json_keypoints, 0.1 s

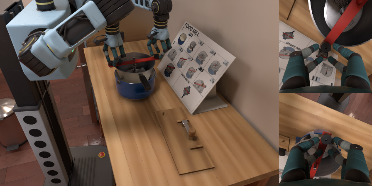R 286 39 182, 0 1 -100, -52 85 0, 34, tips 19 -23 131, 19 27 131, -19 14 129, -19 -15 128. L 496 88 181, 0 0 -100, -72 69 0, 33, tips 19 26 131, 19 -23 131, -19 -14 128, -19 14 128. Base. Camera 319 -849 680, 7 79 -61, 100 -9 0
{"right": {"points": [285.3, 38.3, 302.0, 299.8, 16.2, 181.9, 271.6, 62.0, 182.1], "thumb": [18.6, -23.1, 131.1], "index": [18.6, 26.8, 131.4], "middle": [-18.6, 13.7, 128.6], "ring": [-18.6, -14.6, 128.4]}, "left": {"points": [496.4, 88.0, 301.1, 477.0, 106.4, 181.2, 515.0, 69.9, 181.1], "thumb": [19.2, 25.5, 130.9], "index": [18.6, -23.4, 131.2], "middle": [-18.6, -14.1, 128.2], "ring": [-18.6, 13.7, 128.1]}, "base": [0.0, 0.0, 0.000]}

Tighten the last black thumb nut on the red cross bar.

{"right": {"points": [285.1, 38.3, 302.1, 299.7, 16.4, 182.0, 271.5, 61.8, 182.2], "thumb": [18.6, -24.6, 131.0], "index": [18.6, 24.7, 131.4], "middle": [-18.6, 23.6, 131.1], "ring": [-18.6, -22.8, 130.7]}, "left": {"points": [496.3, 88.2, 301.2, 476.7, 106.6, 181.3, 515.0, 70.0, 181.2], "thumb": [18.7, 25.1, 130.9], "index": [18.6, -24.5, 131.1], "middle": [-18.6, -22.4, 130.4], "ring": [-18.6, 23.7, 130.6]}, "base": [-0.1, 0.0, 0.000]}
